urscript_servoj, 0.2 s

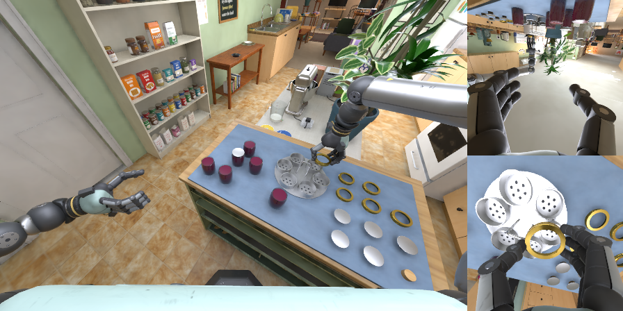R joints 111 46 -125 82 -73 16 -144, 585 -387 1029, -1 -1 -100, -5 -100 1, 60, tips 0 -39 144, 23 32 146, 0 39 147, -23 31 146. L joints 103 111 -136 119 -2 53 -36, 391 301 1113, 44 -90 -1, 90 44 0, 83, tips 0 51 145, 23 -50 147, 0 -50 147, -23 -50 147. Torso joints 818. Base. Camera 133 1 1543, 67 1 -74, 1 -100 0
servoj([1.9350, 0.8075, -2.1797, 1.4275, -1.2788, 0.2842, -2.5077]) # right
rq_move(133) # right
set_thumb([0.000, -0.039, 0.144]) # right
set_index([0.023, 0.032, 0.146]) # right
set_middle([0.000, 0.039, 0.147]) # right
set_ring([-0.023, 0.031, 0.146]) # right
servoj([1.7914, 1.9339, -2.3662, 2.0848, -0.0321, 0.9219, -0.6262]) # left
rq_move(87) # left
set_thumb([0.000, 0.051, 0.145]) # left
set_index([0.023, -0.050, 0.147]) # left
set_middle([0.000, -0.050, 0.147]) # left
set_ring([-0.023, -0.050, 0.147]) # left
set_torso([0.818])
set_base([0.000, 0.000, 0.0000])

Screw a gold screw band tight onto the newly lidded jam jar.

servoj([1.9123, 0.7181, -2.1420, 1.4379, -1.2713, 0.2945, -2.4988]) # right
rq_move(163) # right
set_thumb([0.000, -0.012, 0.138]) # right
set_index([0.023, 0.018, 0.143]) # right
set_middle([0.000, 0.020, 0.144]) # right
set_ring([-0.023, 0.017, 0.143]) # right
rq_move(85) # left
set_index([0.023, -0.051, 0.147]) # left
set_middle([0.000, -0.051, 0.147]) # left
set_ring([-0.023, -0.051, 0.147]) # left
set_base([0.000, 0.000, 0.0002])
